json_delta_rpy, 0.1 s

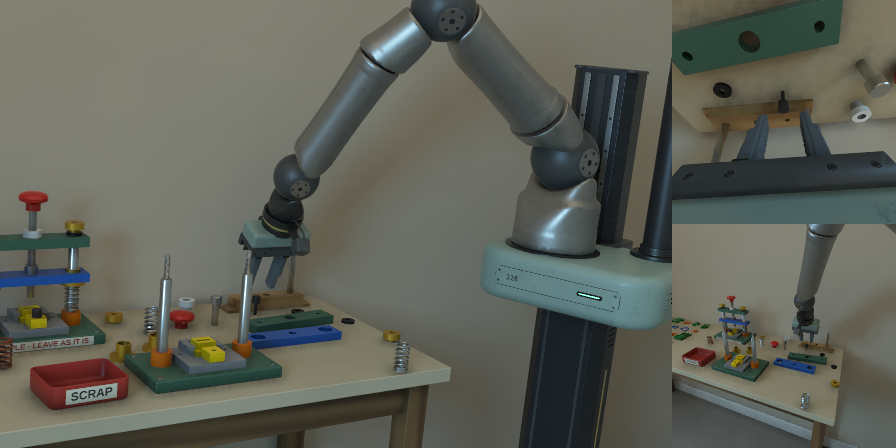R 352 -405 864, -15 -39 -91, 94 -35 0, 36. Base. Camera 1640 654 1304, -80 -56 -19, -59 80 9

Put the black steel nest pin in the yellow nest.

{"arm": {"position": {"x": -0.3, "y": -0.9, "z": -0.3}}}
